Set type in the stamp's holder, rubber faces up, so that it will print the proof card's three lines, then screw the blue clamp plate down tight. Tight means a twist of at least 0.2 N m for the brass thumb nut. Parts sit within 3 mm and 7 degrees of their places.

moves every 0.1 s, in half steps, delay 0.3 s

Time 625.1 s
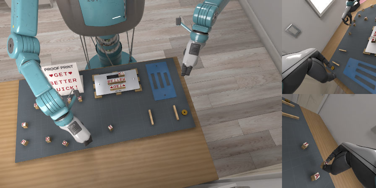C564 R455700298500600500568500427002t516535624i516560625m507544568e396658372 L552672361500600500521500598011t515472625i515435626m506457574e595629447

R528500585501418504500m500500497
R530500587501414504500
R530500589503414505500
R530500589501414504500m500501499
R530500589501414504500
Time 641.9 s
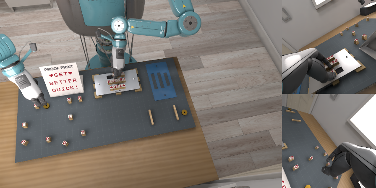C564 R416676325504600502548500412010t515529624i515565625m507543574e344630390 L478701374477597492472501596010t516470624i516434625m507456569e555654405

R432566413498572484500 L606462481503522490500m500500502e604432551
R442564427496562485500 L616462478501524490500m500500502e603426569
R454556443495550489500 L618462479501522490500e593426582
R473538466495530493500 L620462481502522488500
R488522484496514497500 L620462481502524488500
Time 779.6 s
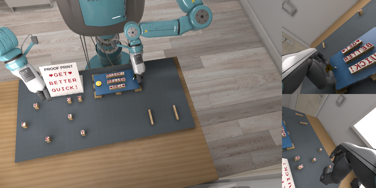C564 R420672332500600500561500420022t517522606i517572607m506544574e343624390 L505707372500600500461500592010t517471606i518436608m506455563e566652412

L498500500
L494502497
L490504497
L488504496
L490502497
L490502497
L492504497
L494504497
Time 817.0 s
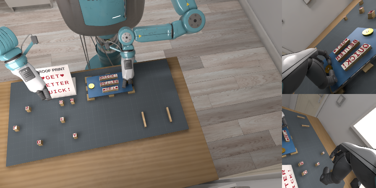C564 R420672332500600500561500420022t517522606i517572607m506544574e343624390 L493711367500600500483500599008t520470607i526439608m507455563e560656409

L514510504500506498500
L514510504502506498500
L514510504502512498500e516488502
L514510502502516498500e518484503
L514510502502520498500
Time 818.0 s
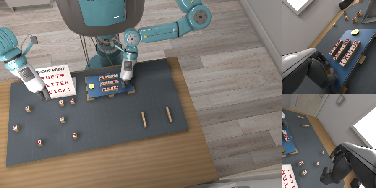C564 R420672332500600500561500420022t517522606i517572607m506544574e343624390 L492711366499600499509501600005t525467606i518440607m507455563e565651410

L510510503502512498500t494485491i504517490
hold
hold
L502500500500500500500
hold
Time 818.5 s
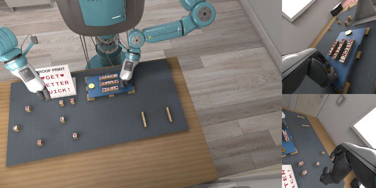C564 R420672332500600500561500420022t517522606i517572607m506544574e343624390 L492711366499600499524501597003t527466606i518440608m507455563e568648411

Lt492485491
hold
L500500500500500500500
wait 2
Lt498490494i503514491
Lt498492496i503514492
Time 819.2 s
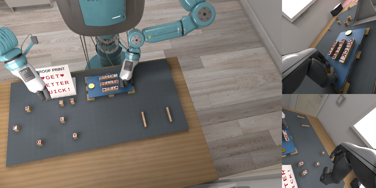C564 R420672332500600500561500420022t517522606i517572607m506544574e343624390 L492711366500600499524501597003t526466607i518440608m507455563e568649411

hold
Lt497498499i501508495m500500502
Lt496510502i499494499m500503504
Lt495518504i498484501m500501509
Lt495520505i498483502m500500506
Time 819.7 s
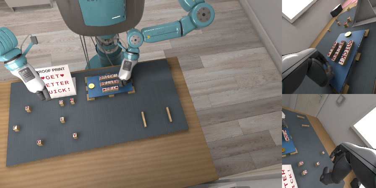C564 R420672332500600500561500420022t517522606i517572607m506544574e343624390 L491710366499600499525502597000t522457603i519446606m507455563e567649410

Lt494521505i498487502m500500506
Lt493519504m500500504
Lt493515500
Lt498504500
Lt500501500
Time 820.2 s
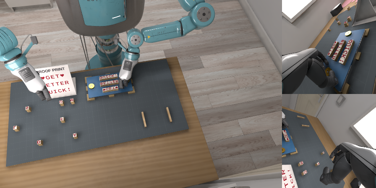C564 R420672332500600500561500420022t517522606i517572607m506544574e343624390 L492710367500600499524501597018t519476607i517429608m507457572e568649410

Lt502495499i501503499m500500499
Lt502490498i501508497m500500497
Lt502486497i502511496
Lt500499500i499497501m500500501
L502498500
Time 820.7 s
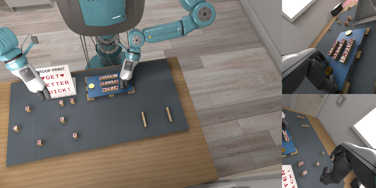C564 R420672332500600500561500420022t517522606i517572607m506544574e343624390 L492711366499600499524501597023t516481606i517429607m507457574e568648411

L506494499502498498500t500505501
L508492501502488498500t500502501
L506488503502470500500i500499500
L502490502500456500500
L500494500500450500500
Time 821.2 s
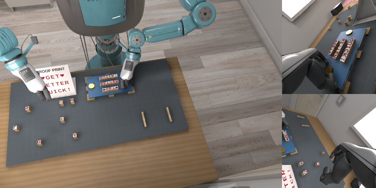C564 R420672332500600500561500420022t517522606i517572607m506544574e343624390 L493710367500600500523500597021t516479606i517428608m507457574e568648411

L500502500500458500500e467522487
L500510500500478498500
L500514500500494498500
L500512500
L500506500
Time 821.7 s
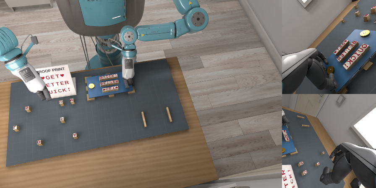C564 R420672332500600500561500420022t517522606i517572607m506544574e343624390 L493709367499600500487500599021t516479607i517428608m507457574e562653409

L500502500
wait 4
Lt501495500i500505501
hold
hold
Li500505500
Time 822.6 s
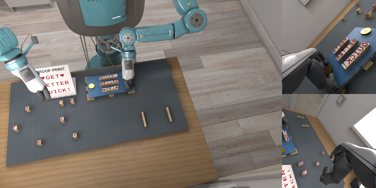C564 R420672332500600500561500420022t517522606i517572607m506544574e343624390 L493711367500600500486500599021t516479607i517428607m507457574e561654409

Lt500503500i501505500
Li501505500
Li501505500
Lt500499499i500501499
Lt500493498i500505498m500500498
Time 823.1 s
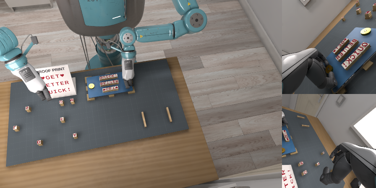C564 R420672332500600500561500420022t517522606i517572607m506544574e343624390 L493711367500600500487500599014t517475607i518436608m507457574e561654409

Lt501488496i502509495m500500497
Lt501488496i502511494m500500497
Lm500500497
Lt501488496i502514494m500500497
Lm500500497
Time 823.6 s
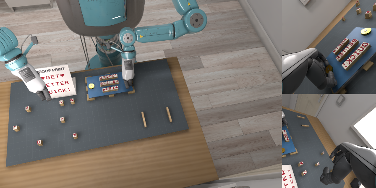C564 R420672332500600500561500420022t517522606i517572607m506544574e343624390 L493711367500600500487500599011t517473606i518437608m507457572e561654409

Li503514493m500500497
hold
Lt501489495i503515492m500500497
Lt501487494i502516491m500500497
L498508500500508500500t501484492i503518489
L500512500500516500500m500499498
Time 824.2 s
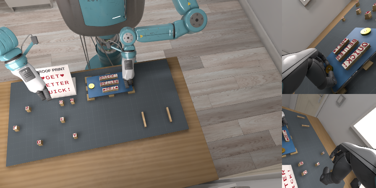C564 R420672332500600500561500420022t517522606i517572607m506544574e343624390 L494710367500600500487500599010t518472607i519437608m507457567e561654409

L500512500500520500500
L500512498502522500500m500499499
L500512500502522500500
L498512500502522500500
L498512500502524498500
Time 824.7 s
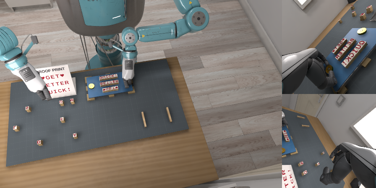C564 R420672332500600500561500420022t517522606i517572607m506544574e343624390 L494711367500600499496501600011t519472606i517437608m507456563e564653410

L498512500500524498500
L498512500500524500500e510484499
L496510499502522500500e510484499
L496510497502518500500t495485493e506490501
L496510499500514500500
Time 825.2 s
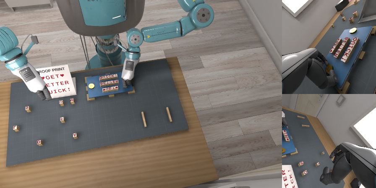C564 R420672332500600500561500420022t517522606i517572607m506544574e343624390 L494711367500600500516500599010t522472606i518437608m507455563e568650411

L498510500500510500500
L498510500500510498500
L496510497500510498500
L496510497500510500500
L498512498502510500500
